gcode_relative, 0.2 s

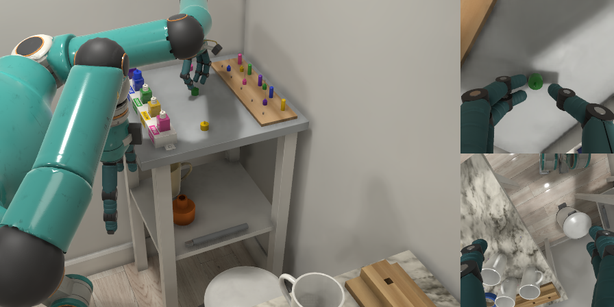R 331 -184 241, 0 0 -100, 0 100 0, 126, tips 0 -75 146, 12 74 147, -12 74 147. L 413 524 44, 0 -1 -100, -50 -86 1, 27, tips 0 23 146, 12 -22 147, -12 -21 147. Base. Camera 504 -875 847, 1 80 -60, 100 0 2

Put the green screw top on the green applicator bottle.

T2 G91 G1 X-0.9 Y-0.3 Z-8.3 A0.0 B0.0 C0.0 S27.4
